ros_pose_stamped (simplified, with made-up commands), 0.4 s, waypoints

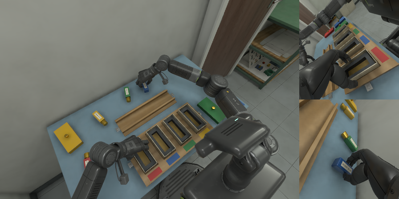R 725 -92 831, 26 -8 -96, 30 95 0, 27, tips 16 25 124, 24 68 126, 6 68 125, -10 41 61, -21 40 55. L 372 185 882, 0 -2 -100, 3 100 -1, 67, tips 15 -5 125, 24 -86 125, 6 -87 126, -10 -40 66, -21 -39 59. Base. Camera 206 227 1586, 45 -31 -84, -58 -81 -1
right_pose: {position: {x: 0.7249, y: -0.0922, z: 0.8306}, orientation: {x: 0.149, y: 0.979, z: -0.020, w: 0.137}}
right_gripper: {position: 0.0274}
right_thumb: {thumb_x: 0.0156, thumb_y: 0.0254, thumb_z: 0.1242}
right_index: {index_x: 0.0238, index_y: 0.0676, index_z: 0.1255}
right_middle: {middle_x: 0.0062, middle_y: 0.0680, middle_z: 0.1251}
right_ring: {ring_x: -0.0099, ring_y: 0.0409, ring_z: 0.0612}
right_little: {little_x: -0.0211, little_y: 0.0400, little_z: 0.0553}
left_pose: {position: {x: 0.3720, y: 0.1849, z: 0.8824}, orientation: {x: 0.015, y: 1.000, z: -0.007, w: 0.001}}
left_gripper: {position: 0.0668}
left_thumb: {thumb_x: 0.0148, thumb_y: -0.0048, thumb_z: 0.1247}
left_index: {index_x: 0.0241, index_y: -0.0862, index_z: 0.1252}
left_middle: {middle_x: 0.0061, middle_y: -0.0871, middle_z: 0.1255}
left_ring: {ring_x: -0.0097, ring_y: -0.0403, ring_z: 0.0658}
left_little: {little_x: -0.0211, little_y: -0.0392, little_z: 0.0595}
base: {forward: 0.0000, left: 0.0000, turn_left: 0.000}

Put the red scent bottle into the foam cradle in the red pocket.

right_pose: {position: {x: 0.7213, y: -0.0896, z: 0.8565}, orientation: {x: 0.144, y: 0.980, z: -0.021, w: 0.136}}
right_gripper: {position: 0.0124}
right_thumb: {thumb_x: 0.0166, thumb_y: 0.0424, thumb_z: 0.1192}
right_index: {index_x: 0.0228, index_y: 0.0576, index_z: 0.1226}
right_middle: {middle_x: 0.0062, middle_y: 0.0590, middle_z: 0.1221}
right_ring: {ring_x: -0.0098, ring_y: 0.0419, ring_z: 0.0565}
right_little: {little_x: -0.0211, little_y: 0.0408, little_z: 0.0520}
left_pose: {position: {x: 0.4158, y: 0.2726, z: 0.8868}, orientation: {x: 0.059, y: 0.998, z: -0.003, w: -0.001}}
left_gripper: {position: 0.0458}
left_thumb: {thumb_x: 0.0148, thumb_y: -0.0149, thumb_z: 0.1247}
left_index: {index_x: 0.0241, index_y: -0.0767, index_z: 0.1252}
left_middle: {middle_x: 0.0061, middle_y: -0.0760, middle_z: 0.1256}
left_little: {little_x: -0.0206, little_y: -0.0392, little_z: 0.0587}
base: {forward: -0.0003, left: 0.0002, turn_left: 0.000}
